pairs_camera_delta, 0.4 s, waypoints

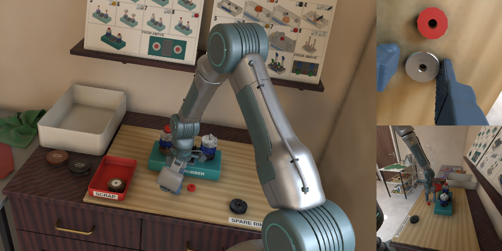R -41 216 1201, -12 88 47, -11 46 -88, 48. Camera 855, 11 -84 -54

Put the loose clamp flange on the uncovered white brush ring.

position x=+0 y=+1 z=+3 rotation rx=-0.6 ry=-0.1 rz=+0.2 grip=-19
